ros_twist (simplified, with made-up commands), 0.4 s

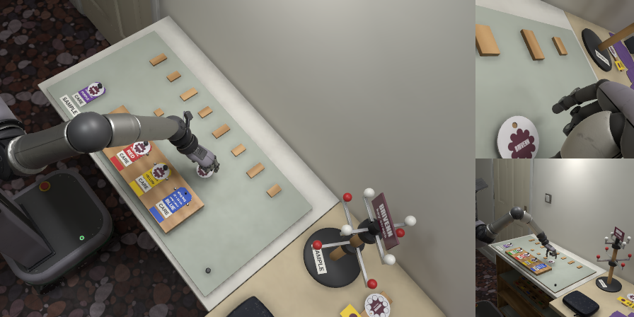R 495 -402 63, 1 -2 -100, 42 -91 2, 43, tips 12 1 104, 13 77 105, 5 36 62, -8 34 56. Base. Camera 110 -797 1314, 35 25 -90, 76 -64 11

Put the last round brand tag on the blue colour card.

twist: {linear: {x: 0.001, y: 0.000, z: 0.002}, angular: {x: 0.00, y: 0.00, z: 0.00}}
gripper: {position: 0.043}
thumb: {thumb_x: 0.000, thumb_y: 0.000, thumb_z: 0.000}
index: {index_x: 0.000, index_y: 0.000, index_z: 0.000}
middle: {middle_x: 0.000, middle_y: 0.000, middle_z: 0.000}
ring: {ring_x: 0.000, ring_y: 0.000, ring_z: 0.000}
cmd_vel: {linear: {x: 0.000, y: 0.000}, angular: {z: 0.000}}
